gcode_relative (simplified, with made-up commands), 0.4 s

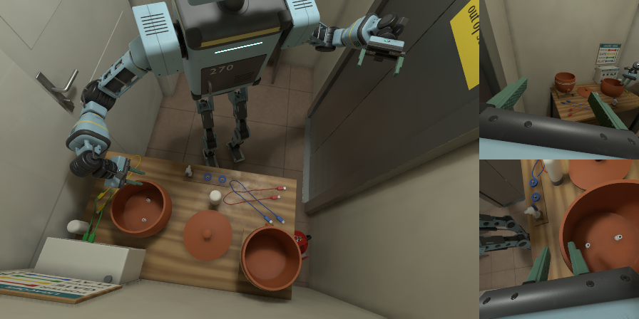R 350 -474 168, 16 54 -83, 88 -45 -13, 33. L 342 434 484, 72 -69 -7, -69 -70 -19, 110. Base. Camera 725 -266 1103, -32 19 -93, 34 94 7

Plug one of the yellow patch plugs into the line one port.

T1 G91 G1 X5.9 Y16.4 Z-33.7 A0.0 B0.0 C0.0 S31.8
